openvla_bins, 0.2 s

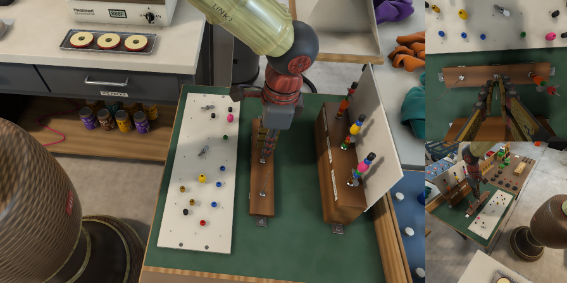R 126 11 705, 1 57 82, 11 -82 57, 11. Camera 665, -1 -57 -82

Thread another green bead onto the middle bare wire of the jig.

128 139 144 128 128 128 17
